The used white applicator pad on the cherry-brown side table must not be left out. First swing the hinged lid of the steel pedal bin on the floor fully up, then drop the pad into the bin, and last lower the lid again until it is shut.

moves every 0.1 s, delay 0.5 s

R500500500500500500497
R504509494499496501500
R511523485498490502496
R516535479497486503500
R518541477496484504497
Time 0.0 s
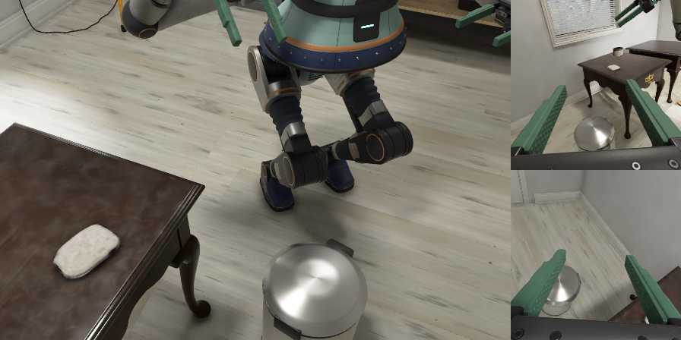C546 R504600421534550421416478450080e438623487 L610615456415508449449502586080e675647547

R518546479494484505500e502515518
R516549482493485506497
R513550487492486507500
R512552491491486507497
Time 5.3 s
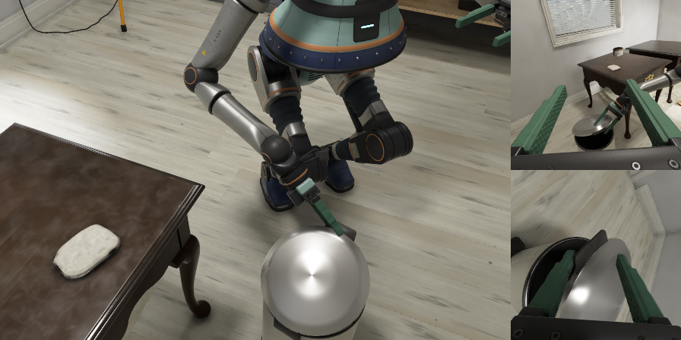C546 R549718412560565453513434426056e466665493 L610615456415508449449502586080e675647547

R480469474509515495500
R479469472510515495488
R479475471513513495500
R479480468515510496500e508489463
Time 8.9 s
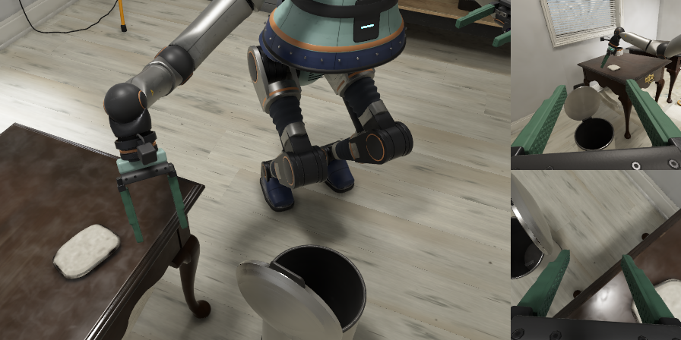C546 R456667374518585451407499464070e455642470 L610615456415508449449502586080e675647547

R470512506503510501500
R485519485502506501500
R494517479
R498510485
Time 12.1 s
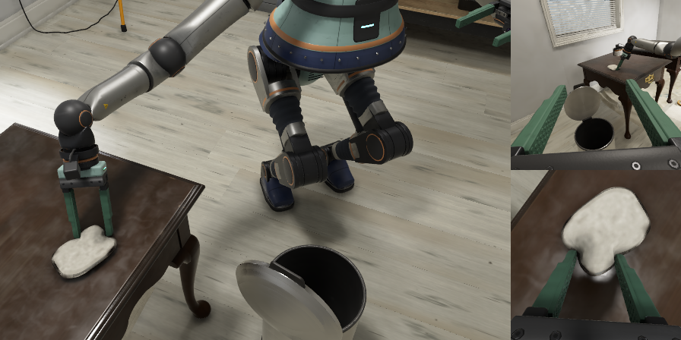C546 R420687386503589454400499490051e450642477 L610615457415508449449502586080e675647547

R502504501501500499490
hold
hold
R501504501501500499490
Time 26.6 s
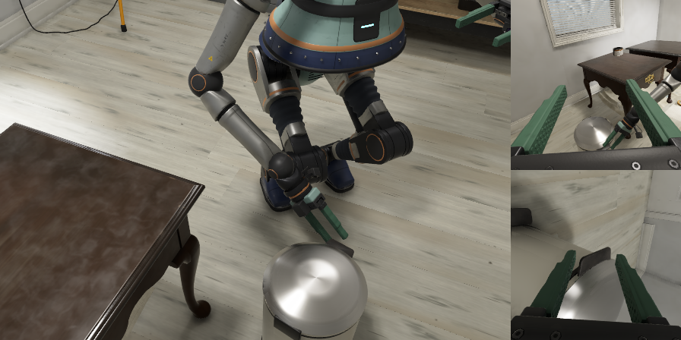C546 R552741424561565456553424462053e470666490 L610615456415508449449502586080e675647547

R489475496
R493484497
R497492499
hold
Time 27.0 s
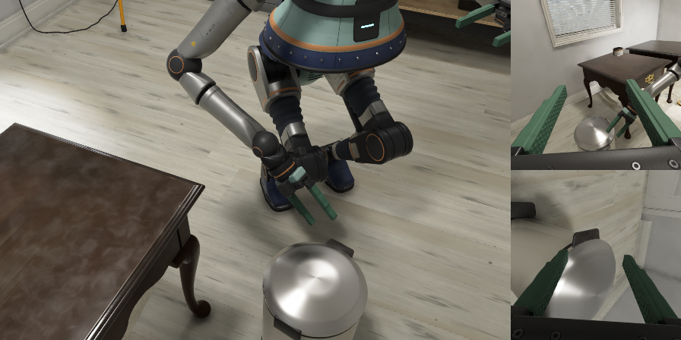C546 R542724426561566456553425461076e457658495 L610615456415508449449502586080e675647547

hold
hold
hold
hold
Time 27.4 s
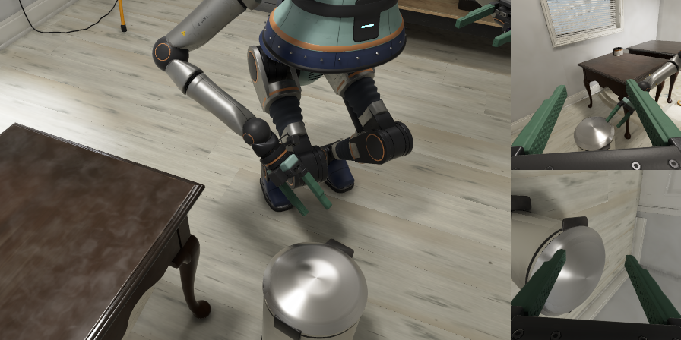C546 R538715425561565455552424461080e450650493 L610615456415508449449502586080e675647547

hold
hold
hold
hold
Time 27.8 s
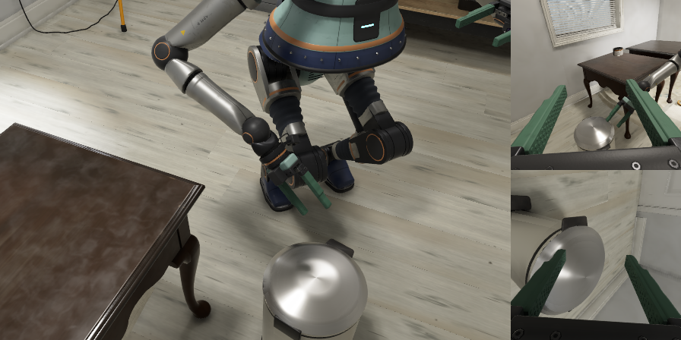C546 R538715425561565455552424461080e449649493 L610615456415508449449502586080e675647547

hold
hold
hold
hold
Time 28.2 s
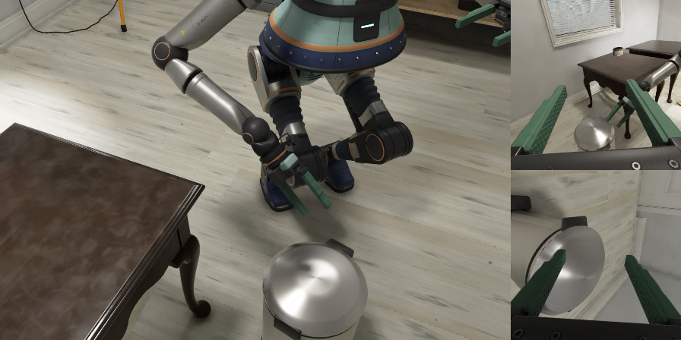C546 R538715425561565455552424461080e449649493 L610615456415508449449502586080e675647547

done
